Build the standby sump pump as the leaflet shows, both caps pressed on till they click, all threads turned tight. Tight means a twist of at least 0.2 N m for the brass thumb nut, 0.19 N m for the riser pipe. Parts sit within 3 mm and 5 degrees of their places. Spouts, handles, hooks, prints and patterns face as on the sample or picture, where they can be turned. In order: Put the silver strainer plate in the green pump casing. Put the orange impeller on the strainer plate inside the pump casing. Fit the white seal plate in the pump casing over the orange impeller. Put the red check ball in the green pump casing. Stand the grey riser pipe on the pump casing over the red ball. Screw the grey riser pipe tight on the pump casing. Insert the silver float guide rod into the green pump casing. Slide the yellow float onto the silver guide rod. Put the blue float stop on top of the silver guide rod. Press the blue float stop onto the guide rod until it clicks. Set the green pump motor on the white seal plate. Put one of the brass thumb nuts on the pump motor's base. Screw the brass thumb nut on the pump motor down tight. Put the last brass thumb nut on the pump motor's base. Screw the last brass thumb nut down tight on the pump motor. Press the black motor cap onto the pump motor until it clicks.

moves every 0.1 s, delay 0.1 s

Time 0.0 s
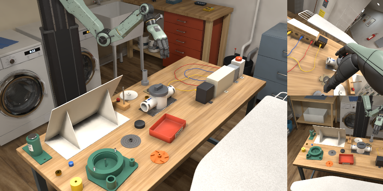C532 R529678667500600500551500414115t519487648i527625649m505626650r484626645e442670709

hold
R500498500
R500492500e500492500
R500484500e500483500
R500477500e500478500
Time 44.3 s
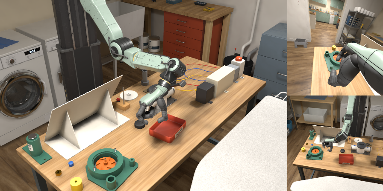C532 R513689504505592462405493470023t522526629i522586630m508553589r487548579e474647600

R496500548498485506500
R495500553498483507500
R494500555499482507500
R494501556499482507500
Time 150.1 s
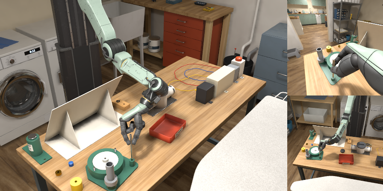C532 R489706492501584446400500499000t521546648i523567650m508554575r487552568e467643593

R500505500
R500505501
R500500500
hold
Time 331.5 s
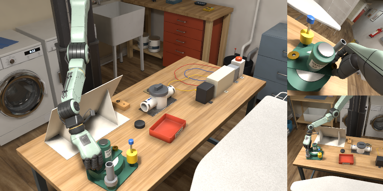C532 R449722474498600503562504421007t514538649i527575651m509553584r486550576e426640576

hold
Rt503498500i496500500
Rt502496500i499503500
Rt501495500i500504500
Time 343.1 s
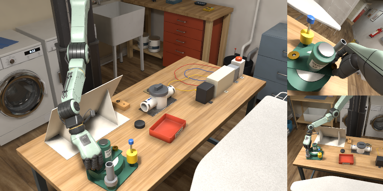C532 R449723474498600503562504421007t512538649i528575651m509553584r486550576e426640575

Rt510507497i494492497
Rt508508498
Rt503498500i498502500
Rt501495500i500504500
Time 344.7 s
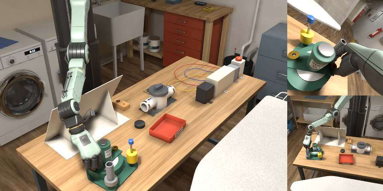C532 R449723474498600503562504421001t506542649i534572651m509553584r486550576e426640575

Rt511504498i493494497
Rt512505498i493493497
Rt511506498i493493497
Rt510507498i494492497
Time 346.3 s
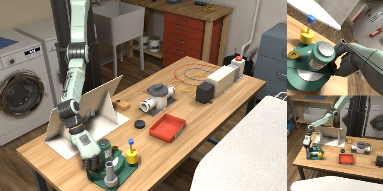C532 R449723474498600503562504421000t505545648i536569650m509553584r486550576e426640575

Ri495494498
Rt508503500i495495498
Rt508503499i494495498
Rt510503499i494495498
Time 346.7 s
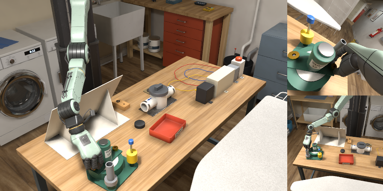C532 R449723474498600503562504421001t507542649i533572651m509553584r486550576e426640575

Rt511503498i493495497
Rt511504498i493494497
Rt510506498i493493497
Rt509507498i495492498
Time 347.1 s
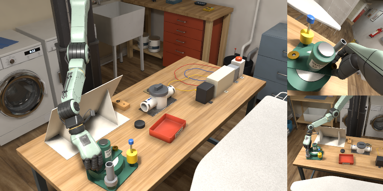C532 R449723474498600503562504421008t516537649i523576650m509553584r486550576e426640575

Rt504499500i496500500
Rt502497500i498502500
Rt501495500i500504500
Rt498496500i503503500
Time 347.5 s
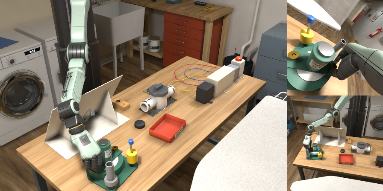C532 R449723474498600503562504421013t519534649i521579651m509553584r486550576e426640575

Rt492499500i509500500
Rt485504500i514495500
Rt484508500i514492500
Rt490509499i509491499
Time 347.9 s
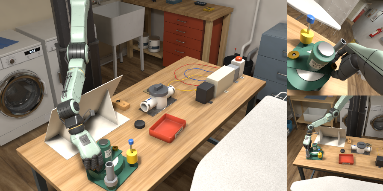C532 R449723474498600503562504421008t503537649i536575651m509553584r486550576e426640576

Rt499510500i501491499
Rt506510499i496491498
R500500500t508509499i494490498
Rt507504500i495493498
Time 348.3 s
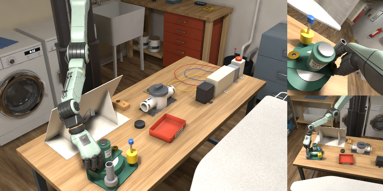C532 R449723474498600503562504421000t505544648i536570651m509553584r486550576e426640575

Rt507503500i495494498
Rt509503499i495495497
Rt510503499i494495497
Rt511503498i493495497
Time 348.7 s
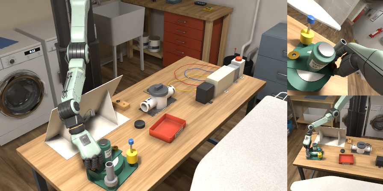C532 R449723474498600503562504421003t508541648i532573651m509553584r486550576e426640575

Rt512504498i493494497
Rt512506498i493493497
Rt510507498i494492498
Rt508508498
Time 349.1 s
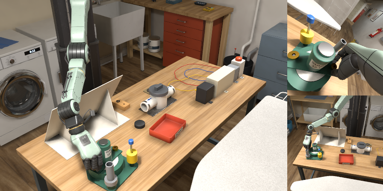C532 R449723474498600503562504421009t518537649i522577651m509553584r486550576e426640575

Rt503498500i498500500
Rt501495500i500503500
Rt499495500
Rt494497500i506501500
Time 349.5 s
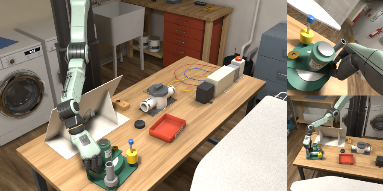C532 R449723474498600503562504421015t519533649i521580651m509553584r486550576e426640575

Rt487502500i512497500
Rt483507500i515493500
Rt488509499i512491499
Rt496509500i505492499
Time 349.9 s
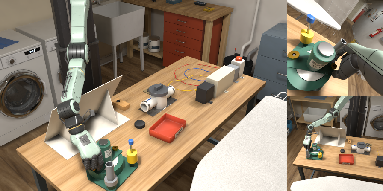C532 R449723474498600503562504421007t503537649i537574651m509553584r486550576e426640575

Rt504510499i498491498
Rt507510499i494490498
R500500500t508506500i495493499
Rt507504500i495494498
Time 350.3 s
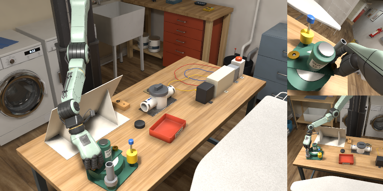C532 R449723474498600503562504421000t505543649i535570651m509553584r486550576e426640575

Rt508503500i495495498
Rt509503499i494495497
Rt510503498i493495497
Rt511504498i493494497
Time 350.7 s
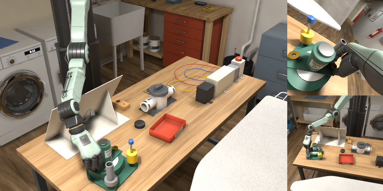C532 R449723474498600503562504421004t510540649i531573651m509553584r486550576e426640575

Rt510505498i493493498
Rt510507498i494493498
hold
Rt503498500i497500500
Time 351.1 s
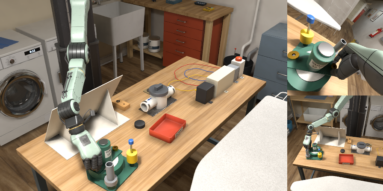C532 R449723474498600503562504421008t518537649i522576651m509553584r486550576e426640575

Rt501496500i498503500
Rt500495499i499504499
Rt497496499i504503499
Rt490500500i510499500
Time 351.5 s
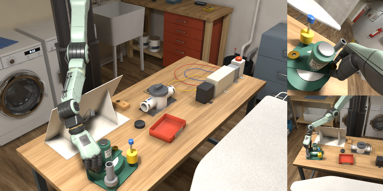C532 R449723474498600503562504421015t519532648i521580650m509553584r486550576e426640575

Rt485505500i515495500
Rt485509500i514492500
Rt492509500i508491499
Rt500509500i500491499
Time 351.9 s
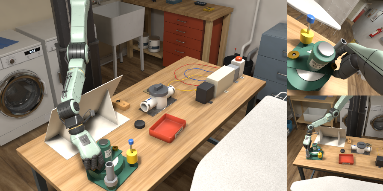C532 R449723474498600503562504421003t502540648i538571650m509553584r486550576e426640575

Rt507510499i495490498
Rt508509499i494491498
Rt507504500i495494498
Rt507503500i495495498
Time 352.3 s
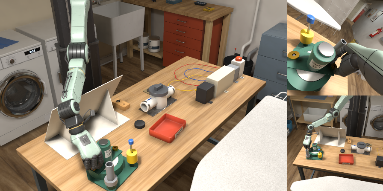C532 R449723474498600503562504421000t505544648i535570650m509553584r486550576e426640575

Rt509503500i495495498
Rt510503499i494495498
Rt511503498i493495497
Rt511504498i492494497
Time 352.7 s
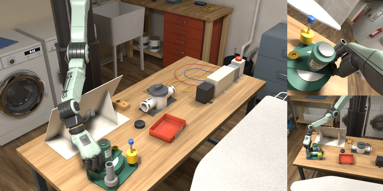C532 R449723474498600503562504421004t510540649i530574651m509553584r486550576e426640575

Rt511506498i493493497
Rt510507498i494492498
hold
Rt503498500i498501500
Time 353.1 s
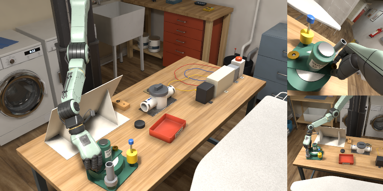C532 R449723474498600503562504421010t518536649i521577651m509553584r486550576e426640575

Rt501495500i500504500
Rt499495500i502503500
Rt493498500i508501500
Rt486503500i513496500
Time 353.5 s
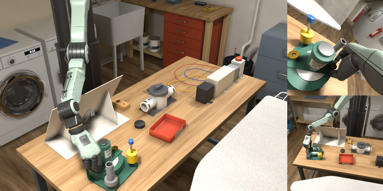C532 R449723474498600503562504421016t517532649i523580651m509553584r486550576e426640575

Rt484508499i515492499
Rt489509499i510491499
Rt497509500i503492499
Rt505510500i497491499
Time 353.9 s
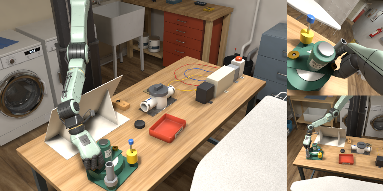C532 R449723474498600503562504421001t502541649i538571650m509553584r486550576e426640575

Rt508510500i494490498
Rt508505500i495492498
Ri495493498
Rt509504499i495494497
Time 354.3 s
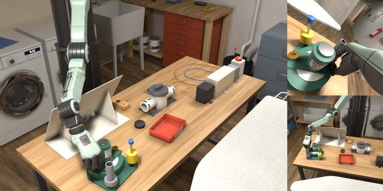C532 R449723474498600503562504421000t505543649i535571651m509553584r486550576e426640575

Rt510503498i494494497
Rt511504498i492494497
Rt511504498i492494497
Rt511506498i493493497
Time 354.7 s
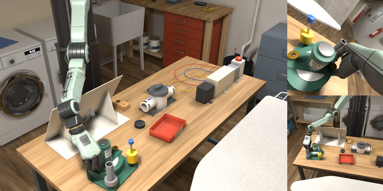C532 R449723474498600503562504421007t513538649i527575651m509553584r486550576e426640575

Rt510507498i495492497
Ri496491498
Rt503498500i497500500
Rt501495500i499503500
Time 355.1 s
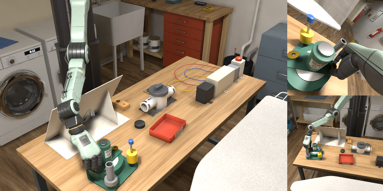C532 R449723474498600503562504421009t520537649i521577651m509553584r486550576e426640575

Rt499494500i500504500
Rt495496500i505502500
R500500500t488501500i511498500
Rt484507500i515494500
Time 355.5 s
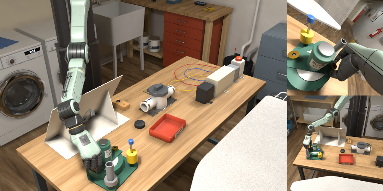C532 R449723474498600503562504421016t515532649i526580651m509553584r486550576e426640575

Rt486509500i513492500
Rt494509499i506492499
Rt502509499i499491498
Rt507510499i494490498
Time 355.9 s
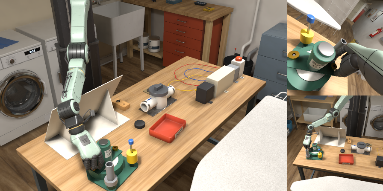C532 R449723474498600503562504421001t503542648i537570650m509553584r486550576e426640575

Rt509506500
Ri496494498
Rt508503500i496495498
Rt509503499i495495497
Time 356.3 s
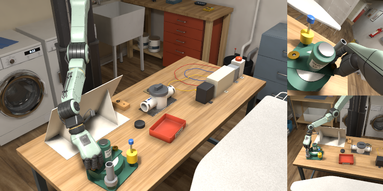C532 R449723474498600503562504421000t507543649i534571651m509553584r486550576e426640575

Rt509503499i493495498
Rt511503498i493495497
Rt511504498i493494497
Rt511506498i494493497
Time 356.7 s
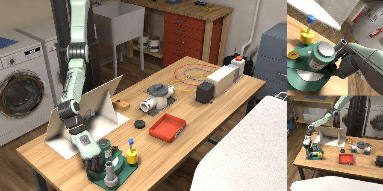C532 R449723474498600503562504421007t513538648i527575651m509553584r486550576e426640575

Rt510507498i495492498
Rt505499500i496500500
Rt503496500i498502500
Rt500495500i499504500
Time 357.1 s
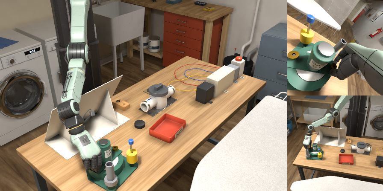C532 R449723474498600503562504421012t520535649i521578651m509553584r486550576e426640575

Rt497496500i502502500
Rt491499500i509500500
Rt485504500i514495500
Rt484508500i515492500
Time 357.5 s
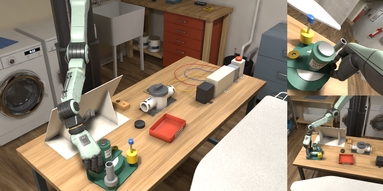C532 R449723474498600503562504421014t511533649i529579651m509553584r486550576e426640575

Rt490509499i509491499
Rt499510500i501492499
Rt506510499i496491498
Rt508509500i494490498
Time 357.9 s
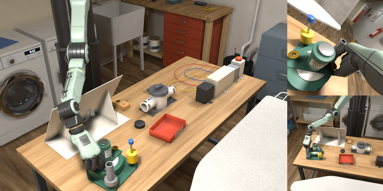C532 R449723474498600503562504421000t504544649i537570650m509553584r486550576e426640575

Rt507504500i495493498
Rt507503500i495494498
Rt509503499i495495497
Rt510503498i494495497
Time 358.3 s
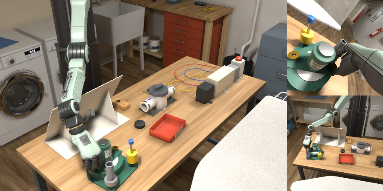C532 R449723474498600503562504421001t506543649i534571651m509553584r486550576e426640575

Rt511503498i493495497
Rt511504498i492494497
Rt512506498i493493497
Rt510507498i494492498
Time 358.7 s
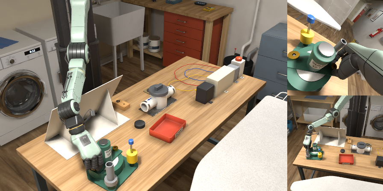C532 R449723474498600503562504421008t514537648i525576651m509553584r486550576e426640575

Rt509508498
Rt503498500i497500500
Rt501495500i499503500
Rt499495500i501503500
